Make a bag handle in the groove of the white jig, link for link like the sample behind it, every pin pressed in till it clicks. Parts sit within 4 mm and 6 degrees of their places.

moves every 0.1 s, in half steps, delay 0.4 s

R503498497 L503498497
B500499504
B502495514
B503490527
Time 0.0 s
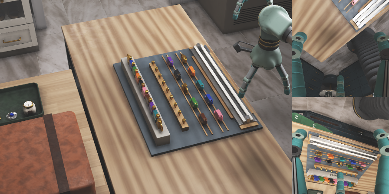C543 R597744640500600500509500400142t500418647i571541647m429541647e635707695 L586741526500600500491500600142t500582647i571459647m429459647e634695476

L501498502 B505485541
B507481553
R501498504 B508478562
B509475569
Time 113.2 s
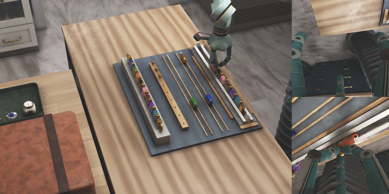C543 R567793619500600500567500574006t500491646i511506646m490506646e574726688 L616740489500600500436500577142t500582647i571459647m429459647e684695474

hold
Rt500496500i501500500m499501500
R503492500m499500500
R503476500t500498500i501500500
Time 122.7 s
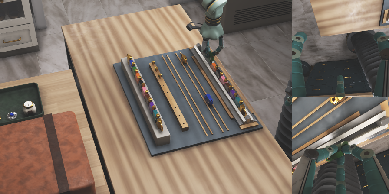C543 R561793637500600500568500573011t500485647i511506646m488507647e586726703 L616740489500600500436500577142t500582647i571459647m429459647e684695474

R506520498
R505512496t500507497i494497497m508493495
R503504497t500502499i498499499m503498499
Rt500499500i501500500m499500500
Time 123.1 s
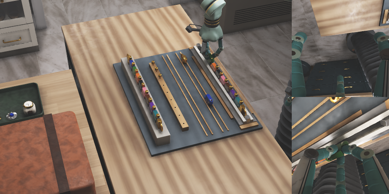C543 R561796637502600497569501572011t500485647i510506645m488507647e586727703 L616741489500600500436500577142t500582647i571459647m429459647e684695474

Rt500498500i502501500m498501500
Rt500497500i503502500m497501500
Rt500497500
Rm498501500
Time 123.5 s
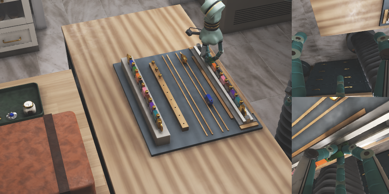C543 R562800636503600497569501572012t500485647i511506646m488508647e586727703 L616741489500600500436500577142t500582647i571459647m429459647e684695474

Ri502501501m498501500
R503494500i503501501
R503474500
R502452499t500501500i501500500
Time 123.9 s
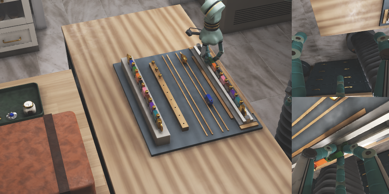C543 R562800636503600496569501572018t500481647i513508646m485509647e586727703 L616740489500600500436500577142t500582647i571459647m429459647e684695474

R492426494
R475416487501500502500
R443434470
R410468457503498500500
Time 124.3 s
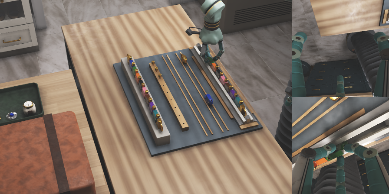C543 R562798636503600497569501572022t500480647i516509647m484510647e586727703 L616741489500600500436500577142t500582647i571459647m429459647e684695474

R386500445503498500500e427492415 Le496504501
R378516442503498503500e427494407
R378520442e433494402
R379522443504498505500
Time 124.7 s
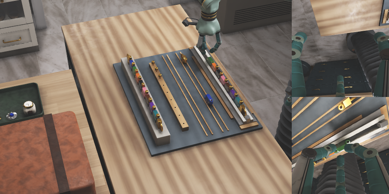C543 R555786634502600497569501572022t500481647i516509646m484510647e584726701 L616740489500600500436500577142t500582647i571459647m429459647e684695474

R383524445
R388522447503498503500
R405520455501498504500
R427514465
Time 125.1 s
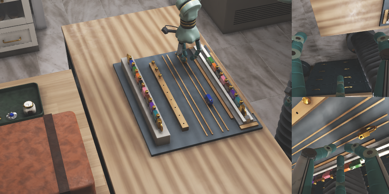C543 R534789624502600498569500573022t500481647i516509646m484510647e572725687 L616741489500600500436500577142t500582647i571459647m429459647e684695474

R460508482
R485500492
hold
hold
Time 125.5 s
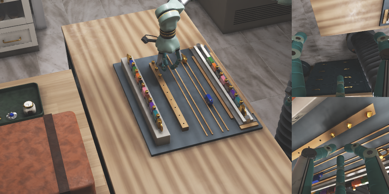C543 R515793615501600500568499574022t500481647i516509646m484510647e563725669 L616741489500600500436500577142t500582647i571459647m429459647e684695474

hold
hold
R495508497
R490520495
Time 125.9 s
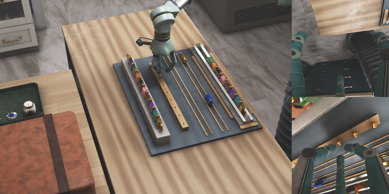C543 R512794613500600500568500574022t500481647i516509646m484510647e561726663 L616740489500600500436500577142t500582647i571459647m429459647e684695474

R490530495
R496532498
R500524500
R503516500
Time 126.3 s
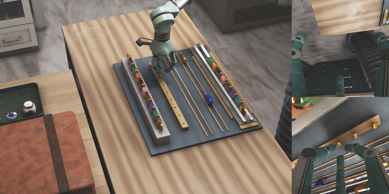C543 R511795613500600500568500574022t500481647i516509646m484510647e561726663 L616740489500600500436500577142t500582647i571459647m429459647e684695474

hold
hold
hold
Rt500505499i497498500m504497499
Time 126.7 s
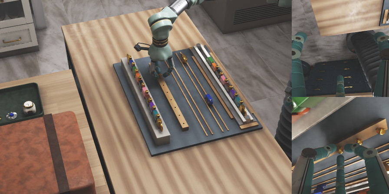C543 R509800613500600500568500574022t500481647i516509646m484510647e561729661 L616741489500600500436500577142t500582647i571459647m429459647e684695474

Rt500506499i496498500m505497499
Rt500505500i496498500m505497500
Rt500504500i496498500m504498500
Rt500504500i496498500m504498500
Rt500501500i499500500m501499500
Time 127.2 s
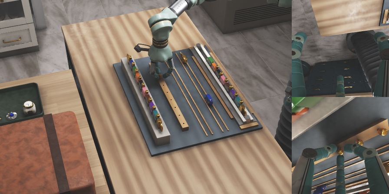C543 R509801613500600500568500574017t500484646i515508647m485509647e561729661 L616740489500600500436500577142t500582647i571459647m429459647e684695474

Rt500504497i494497496m506496496
Rt500508496i489493493m511493493
R503494500t500510494i486492491m514492491
R503480500t500510495i487493492
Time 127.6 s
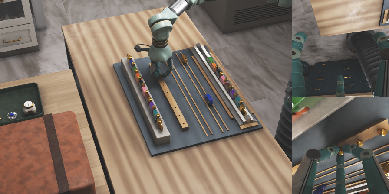C543 R509801613500600500568500574010t500488647i512507647m489507647e561729661 L616740489500600500436500577142t500582647i571459647m429459647e684695474

R503464500
R503448500i488493493
R510442502
R536448511
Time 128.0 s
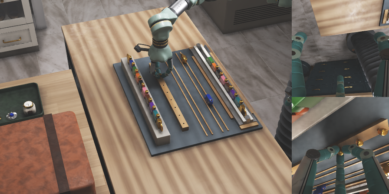C543 R509801613500600500568500574007t500489646i511506646m490506646e561729661 L616741489500600500436500577142t500582647i571459647m429459647e684695474

R568462520
R599472528
R617476534
R624478536
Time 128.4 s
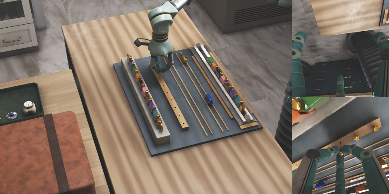C543 R510793613500600500567500574007t500489646i511506646m490506646e561726662 L616741489500600500436500577142t500582647i571459647m429459647e684695474

R628478538
R626480536
R626480536
R624482536
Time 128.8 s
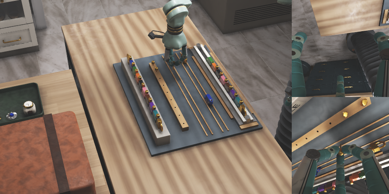C543 R526788618499600500568501574007t500489646i511506646m490506646e565724674 L616740489500600500436500577142t500582647i571459647m429459647e684695474

R617484534
R597492530
R574496521
R543500513
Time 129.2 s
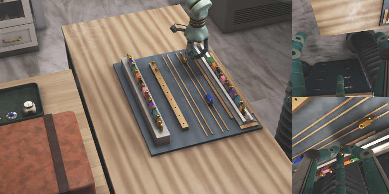C543 R547785624499600500568501574007t500489646i511506646m490506646e573724688 L616741489500600500436500577142t500582647i571459647m429459647e684695474

R521498506
hold
hold
hold
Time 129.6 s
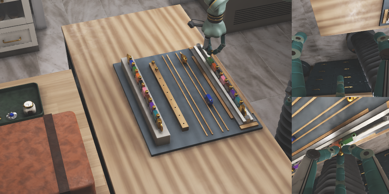C543 R562784629499600500567501574007t500489646i511506646m490506646e580725697 L616740489500600500436500577142t500582647i571459647m429459647e684695474

hold
R503510497t500514492i482490488m519490487
R502524496t500517490i479488485m522488484
R502534496i478488485m523488484
R502534499
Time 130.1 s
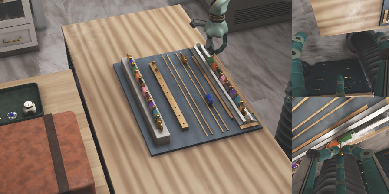C543 R564785629500600500568500574007t500489646i511506646m490506646e581725698 L616741489500600500436500577142t500582647i571459647m429459647e684695474

R503530500
R504526502
R506516500
Rt500512493i483490489m517490489
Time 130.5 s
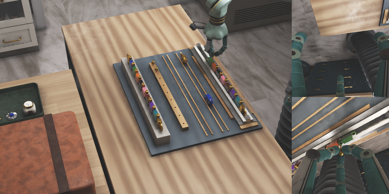C543 R564788629500600500568500574006t500490645i510506646m490506646e580726697 L616740489500600500436500577142t500582647i571459647m429459647e684695474

R503502500t500504498i494497497m506496497
Rt500499500i501500500m499500500
Rt500498500i502501500m498501500
Rt500497500i502502500m498502500
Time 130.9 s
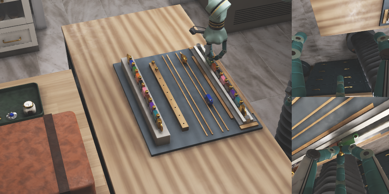C543 R564793629500600500568500574006t500490645i510506646m490506646e580727697 L616740489500600500436500577142t500582647i571459647m429459647e684695474

Ri502501500m498502500
Rt500498500i502501500
Rt500498500m498501500
R503494500t500497500i501501500
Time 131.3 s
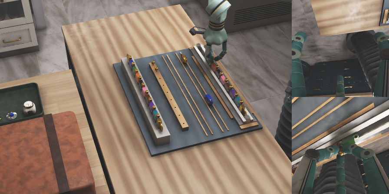C543 R564793629500600500567500574010t500488646i512506646m488507646e580727697 L616741489500600500436500577142t500582647i571459647m429459647e684695474

R503476500t500498501i501501501
R503460500t500502501i498499501m502498501
R504462499t500503501i497498501m503498501
Rt500505500i496498500m504498500
Rt500505500i495497500m505497500
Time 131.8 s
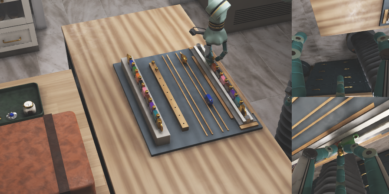C543 R564793629500600500568500574017t500484646i514508646m486509646e580727697 L616741489500600500436500577142t500582647i571459647m429459647e684695474

R503496500t500505500i495497500m505497500
Rt500505500i495497500m505497500
Rt500505500i495497500m505497500
Rt500501500i497499499m502499499
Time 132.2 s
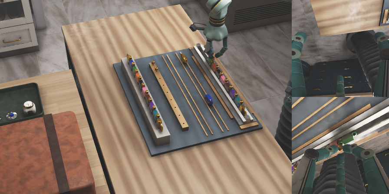C543 R564788629500600500568500574012t500486647i512507647m488507647e581726697 L616740489500600500436500577142t500582647i571459647m429459647e684695474

R503500500t500504498i493496497m506496497
R503514500t500505497i493496496m507496496
R503528500t500505498
R503538500
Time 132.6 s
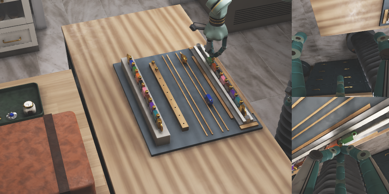C543 R564788629500600500568500574000t500492647i507504648m493504648e581726697 L616741489500600500436500577142t500582647i571459647m429459647e684695474

R503540500t500508497i490495495m510495495
R503538503t500515492i482490488m518490488
Rt500521487i474486480m525486480
Rt500520487
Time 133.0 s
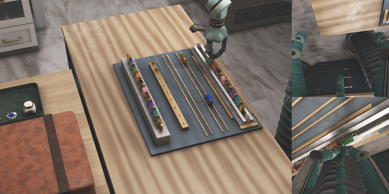C543 R564790629500600500567501574000t500492647i506503647m494503647e581726697 L616740489500600500436500577142t500582647i571459647m429459647e684695474

Rm525486481
Rt500519488
hold
R501496502
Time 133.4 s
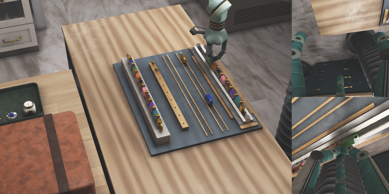C543 R564793629499600500568501574000t500494646i507503647m494503647e580727697 L617740489500600500436500577142t500582647i571459647m429459647e684695474

R501454502
R500438479t500516490i478488483m522488483
R496454437t500503495i491495492m509495492e455480441 Le500500500
R496492398t500489500i508504499m492504499
R489518374t500485501i513508501m486508501
R488526367
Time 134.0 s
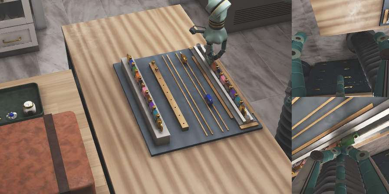C543 R563790629500600500567500574000t500494646i506503647m494503647e580727697 L616741489500600500436500577142t500582647i571459647m429459647e684696474

R487530369i508505501m492505501
R489528372m497502500
R490526376
R494522389
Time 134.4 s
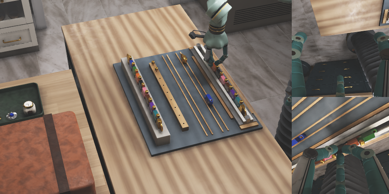C543 R562789612500600500567500574017t500482646i514508646m486508646e571724685 L616740489500600500436500577142t500582647i571459647m429459647e684695474

R494516410
R496510440
R499504469
hold
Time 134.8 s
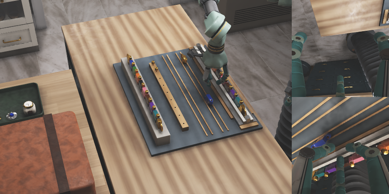C543 R559794590500600500568500574027t500478647i519511646m481511646e561726663 L616741489500600500436500577142t500582647i571459647m429459647e684695474

R503498500
hold
hold
R491508508
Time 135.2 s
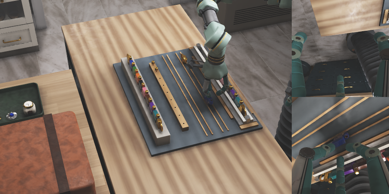C543 R558796580500600500568500574028t500478647i519511646m481511647e559728650 L616741489500600500436500577142t500582647i571459647m429459647e684695474

R481520511
R481530511500502500500
R488532508
R495526504
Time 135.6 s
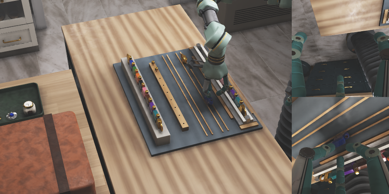C543 R558796580500600500567500574028t500478647i519511646m481511647e558728650 L616740489500600500436500577142t500582647i571459647m429459647e684695474

R500516503
hold
R503500500
hold
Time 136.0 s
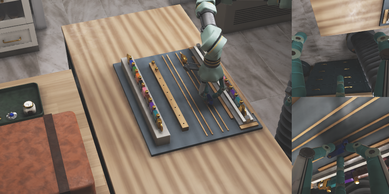C543 R555801582500600500568500573028t500478647i519511646m481511647e559730651 L616741489500600500436500577142t500582647i571459647m429459647e684695474

Rt500506500i496498500m504498500
hold
Rt500506500i496498500m504498500
Rt500506500i496498500m504497500
Rt500506500i496498500m504497500
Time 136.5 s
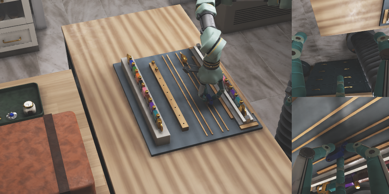C543 R555803582500600500568500573027t500479647i519511646m481511647e559731652 L616741489500600500436500577142t500582647i571459647m429459647e684695474

Rt500501499i496498500m500499500
Ri496497500m500500499
Ri498499500
Rt500507498i497498498m507495497
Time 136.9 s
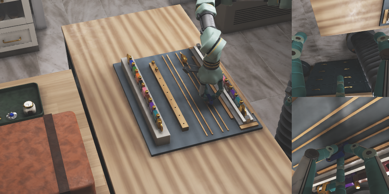C543 R555803582500600500568500573016t500486647i514508647m485509647e559731651 L616741489500600500436500577142t500582647i571459647m429459647e684695474

Rt500510496i493496495m511493495
R503488500m511493495
R503472500i493496496
R502462517t500508497
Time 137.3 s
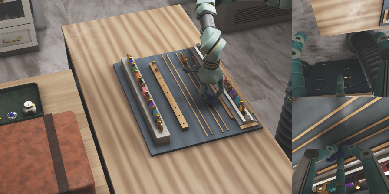C543 R555803582500600500568500573014t500486647i511506647m485509647e559731651 L616741489500600500436500577142t500582647i571459647m429459647e684695474

R497466548
R493476583m509492495
R489482613
R487484628
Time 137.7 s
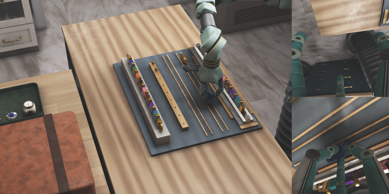C543 R555801582500600500568500573011t500488647i511506646m486509647e559731652 L616741489500600500436500577142t500582647i571459647m429459647e684695474

R486484634
R486484634
R488484632
R488484632
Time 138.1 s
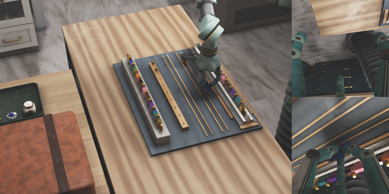C543 R553797596500600500568500573011t500488647i511506646m486509647e561728663 L616741489500600500436500577142t500582647i571459647m429459647e684695474

R488484632502498499500
R501486629
R525490621t500509496m510491495
R547494597
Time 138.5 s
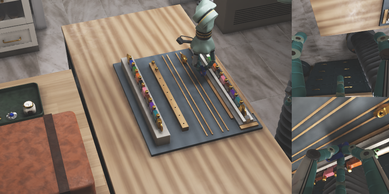C543 R550795619500600499568501573011t500488647i510506645m486509647e570727684 L616740489500600500436500577142t500582647i571459647m429459647e684695474

R556498565i493497497m510491494
R549498535
Ri493496496m511490493
Rt500510495
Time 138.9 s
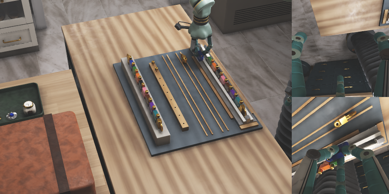C543 R551793641500600500568500574011t500488647i510506645m486509647e583726700 L616741489500600500436500577142t500582647i571459647m429459647e684695474

hold
Ri493496496m511490493
hold
Ri492496496m512489493
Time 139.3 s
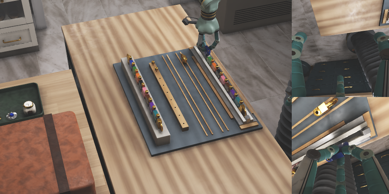C543 R558793647500600500567500574011t500488647i510506645m486509647e592727708 L616740489500600500436500577142t500582647i571459647m429459647e684695474

Rt499511495
hold
R504496499t499511494i492495495m512489492
Rt499511494
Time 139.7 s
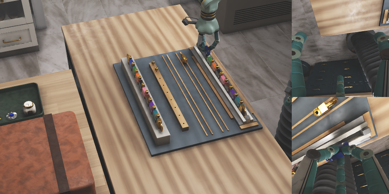C543 R558793647501600500567500574010t500488647i509506645m486509647e592727708 L616741489500600500436500577142t500582647i571459647m429459647e684695474

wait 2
R501510504487498498500
R500524506478498496500
R501532504479498497500
R503530497t499511495i493496496
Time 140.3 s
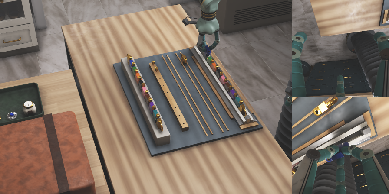C543 R558793647500600500567500574010t500488647i509506645m486508647e592727708 L616741489500600500436500577142t500582647i571459647m429459647e684695474

R503520495
R503512495t499508496i495497497m509491494
R503504497t500503498i498499499m503497498
Rt500499500i501500500m499500500
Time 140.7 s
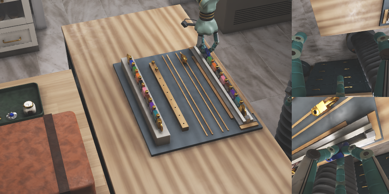C543 R558797648502600490567506574010t500488647i509506645m486508647e595727711 L616740489500600500436500577142t500582647i571459647m429459647e684695474

Rt500498500i502501500m498501500
Rt500497500i503502500m497501500
Rt500496500i504503500m497502500
Rm497502500
